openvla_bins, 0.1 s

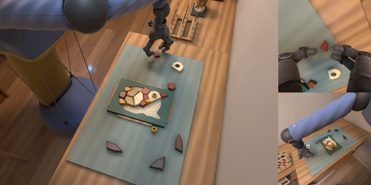R 98 -222 1169, -1 56 83, 86 -43 30, 41, tips 0 -33 159, 15 31 160, -15 31 161. Base. Camera 893, 0 -56 -83

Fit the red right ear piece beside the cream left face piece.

128 128 128 128 128 128 58 128 133 127 128 124 128 128 123 127 128 128 128
